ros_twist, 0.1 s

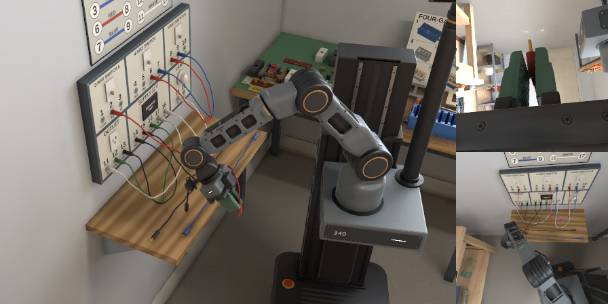R 262 -359 147, 10 60 -79, -99 17 0, 11. Base. Camera 1388 -237 1213, -78 -10 -62, -15 99 3

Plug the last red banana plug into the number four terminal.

twist: {linear: {x: -0.006, y: -0.037, z: -0.055}, angular: {x: -0.56, y: 0.04, z: 0.04}}
gripper: {position: 0.000}
cmd_vel: {linear: {x: 0.000, y: 0.000}, angular: {z: 0.00}}
